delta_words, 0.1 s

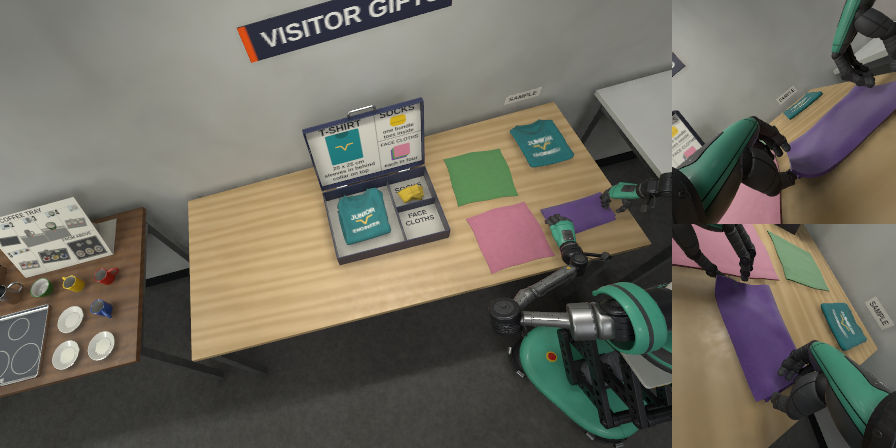R 843 1427 740, 11 99 -8, -77 14 62, 26, tips 15 26 124, 21 67 125, 4 67 125, -12 68 121, -28 70 109. L 630 1430 676, 1 83 55, 0 55 -83, 26, tips 15 -26 124, 21 -67 126, 4 -67 125, -13 -67 122, -27 -69 109. Base. Camera 2270, -14 87 47, 99 16 0

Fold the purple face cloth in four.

R right 8 up 3 near 7 cw 1 tipleft 1t500500500i500500500m500500500r500500500l500500500 L up 1 near 1 tipaway 0 open 1t500500500i500500500m500500500r500500500l500500500 B500500500
